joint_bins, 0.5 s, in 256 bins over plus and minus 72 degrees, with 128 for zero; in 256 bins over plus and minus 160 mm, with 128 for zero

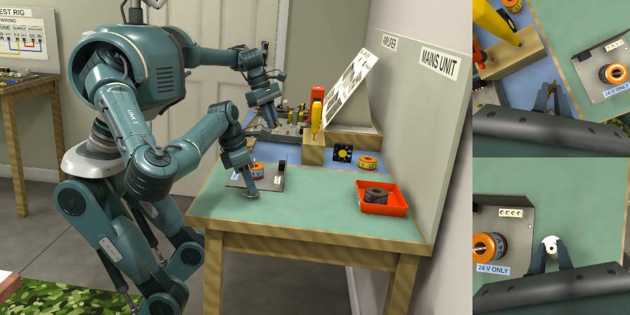R joints 52 46 -70 132 -135 89 60, 383 -125 827, 37 12 -92, 30 -95 0, 21. L joints 80 54 -78 133 -113 88 39, 406 168 922, 39 -6 -92, -58 -79 -19, 14. Torso joints 335. Base. Camera 496 -1103 1267, -15 93 -34, 98 17 5

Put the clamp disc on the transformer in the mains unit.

144 110 135 128 146 145 128 38 128 128 128 128 128 128 128 20 128 128 128 128
